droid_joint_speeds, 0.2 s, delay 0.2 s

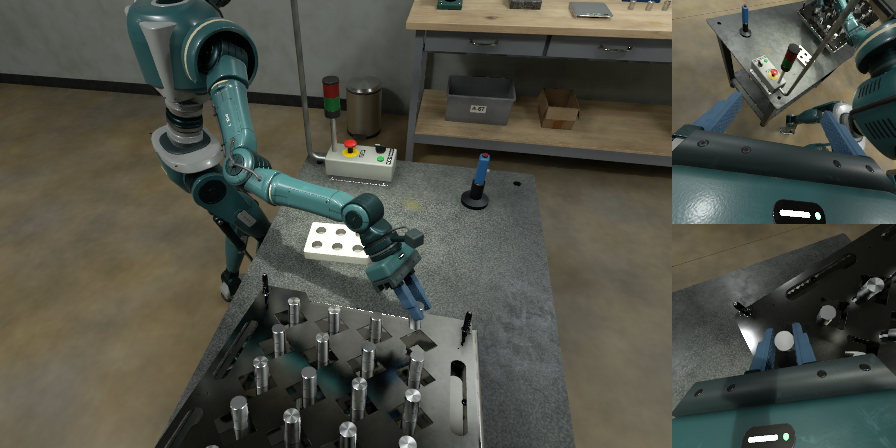R joints -38 54 75 56 -144 52 0, 63 -925 176, 8 -72 -69, -91 -33 25, 24. L joints 86 35 -49 88 -55 92 -31, 440 71 488, -20 -77 -61, -98 16 12, 110. Torso joints 439. Base. Camera -307 -1220 827, 40 61 -68, 81 -59 -5

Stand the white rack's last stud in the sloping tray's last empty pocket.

[0.05, 0.07, -0.05, -0.18, 0.04, -0.08, -0.06, 1.00, 0.00, 0.00, 0.00, 0.00, 0.00, 0.00, 0.00, 0.00, 0.000, 0.000, 0.000, 0.00]
